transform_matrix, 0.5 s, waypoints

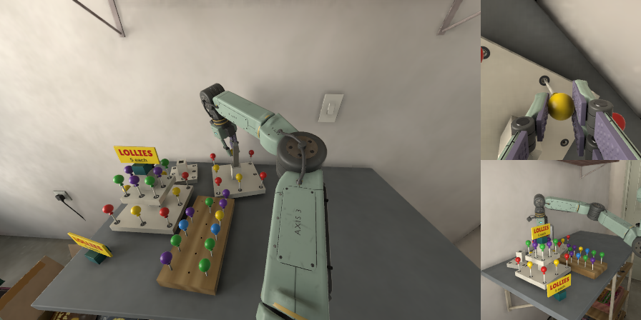R 794 312 122, 27 -13 -95, 86 -41 30, 22. Base. Camera 238 35 471, 77 33 -54, 39 -92 0
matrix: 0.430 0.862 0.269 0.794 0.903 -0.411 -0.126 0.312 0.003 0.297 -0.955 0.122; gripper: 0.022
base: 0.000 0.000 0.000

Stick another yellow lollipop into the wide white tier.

matrix: 0.429 0.862 0.269 0.794 0.903 -0.411 -0.125 0.313 0.003 0.296 -0.955 0.107; gripper: 0.034
